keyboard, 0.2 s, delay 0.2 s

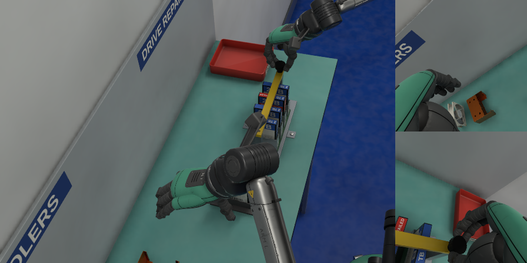R 134 897 978, 1 100 0, -78 0 62, 20, tips 16 29 125, 23 64 125, 6 64 125, -10 41 57, -22 41 52. L -71 772 474, 0 100 0, 95 0 -32, 96, tips 15 12 123, 21 -106 124, 4 -106 125, -13 -107 122, -28 -104 102. Camera 1044, -7 76 65, 100 9 0

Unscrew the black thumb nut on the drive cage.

R> q21 x15 thumb -1 0 0 ring 0 2 -1
